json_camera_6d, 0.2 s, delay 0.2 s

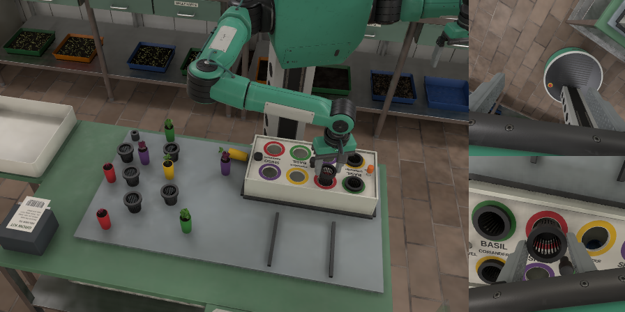R 274 39 1300, -2 68 73, -99 11 -12, 52. L 659 -288 1342, -1 69 73, -99 11 -12, 110. Base. Camera 1110, 1 -69 -73
{"right": {"position": [0.274, 0.039, 1.300], "rotation": [0.165, 0.722, -0.672, -0.986, 0.111, -0.124], "gripper": 0.052}, "left": {"position": [0.659, -0.288, 1.342], "rotation": [0.166, 0.718, -0.676, -0.986, 0.115, -0.121], "gripper": 0.110}, "base": [0.000, 0.000, 0.000]}

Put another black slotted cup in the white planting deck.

{"right": {"position": [0.274, 0.061, 1.323], "rotation": [0.166, 0.722, -0.672, -0.986, 0.111, -0.124], "gripper": 0.049}, "left": {"position": [0.659, -0.288, 1.342], "rotation": [0.166, 0.718, -0.676, -0.986, 0.115, -0.121], "gripper": 0.110}, "base": [0.000, 0.000, 0.000]}
